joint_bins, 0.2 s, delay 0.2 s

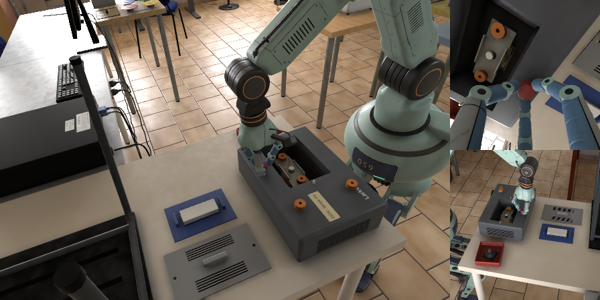R joints 18 16 101 5 59 -1, 409 -135 120, -13 5 -99, 93 -35 -14, 20, tips 0 -17 146, 17 10 146, -16 9 146. Torso joints 138. Base. Camera 825 254 664, -46 -60 -65, -74 67 -9

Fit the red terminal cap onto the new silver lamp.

128 122 131 128 132 128 10 128 128 128 128 128 128 128 128 128 128 128 128 128
